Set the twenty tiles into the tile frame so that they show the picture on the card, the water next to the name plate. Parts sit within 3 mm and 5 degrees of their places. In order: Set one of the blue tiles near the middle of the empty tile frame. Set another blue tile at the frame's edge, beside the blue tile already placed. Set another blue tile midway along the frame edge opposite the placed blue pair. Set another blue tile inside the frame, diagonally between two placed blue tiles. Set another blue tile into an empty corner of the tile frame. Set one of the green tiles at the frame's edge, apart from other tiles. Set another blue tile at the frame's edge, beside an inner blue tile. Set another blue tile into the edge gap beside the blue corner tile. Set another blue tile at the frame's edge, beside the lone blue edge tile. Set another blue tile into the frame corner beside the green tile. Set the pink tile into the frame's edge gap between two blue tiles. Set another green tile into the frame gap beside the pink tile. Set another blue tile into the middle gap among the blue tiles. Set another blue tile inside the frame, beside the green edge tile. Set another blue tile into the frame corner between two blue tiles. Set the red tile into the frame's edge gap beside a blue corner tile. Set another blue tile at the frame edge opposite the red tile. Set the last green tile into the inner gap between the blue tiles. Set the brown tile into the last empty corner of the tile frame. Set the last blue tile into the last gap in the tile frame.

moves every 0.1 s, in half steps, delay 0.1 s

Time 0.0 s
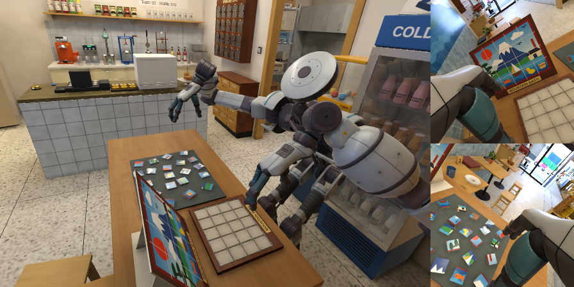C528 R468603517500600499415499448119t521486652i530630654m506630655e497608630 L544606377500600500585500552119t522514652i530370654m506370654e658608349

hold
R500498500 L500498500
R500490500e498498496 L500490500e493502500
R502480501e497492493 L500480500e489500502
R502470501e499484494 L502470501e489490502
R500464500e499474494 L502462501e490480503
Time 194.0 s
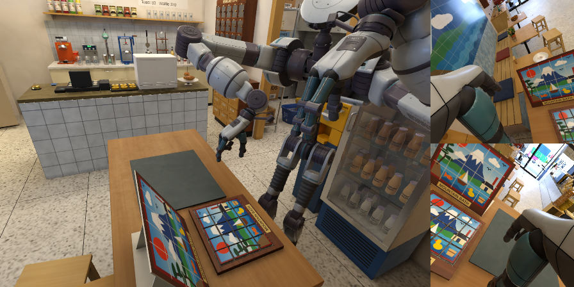C528 R521621452500600500409500459058t521504653i522611654m509554592e469519534 L554540356500600500575500566119t522514652i530370654m506370654e666553357

hold
hold
hold
hold
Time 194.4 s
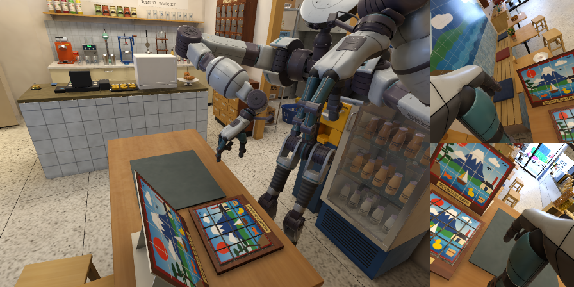C528 R521621452500600500409500459058t521504653i522611654m509554592e469519534 L554540356500600499575500566119t522514652i530370654m506370654e666553357

hold
hold
hold
hold
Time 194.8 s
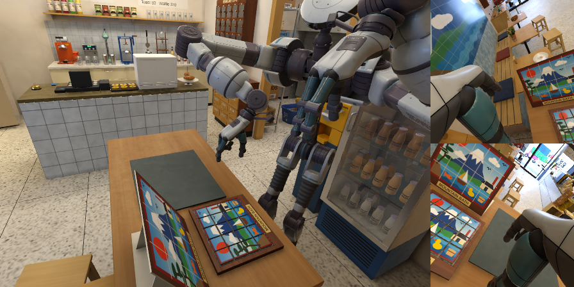C528 R521621452500600500409500459058t521504653i522611654m509554592e469519534 L554540356500600500575500566119t522514652i530370654m506370654e666553357

done
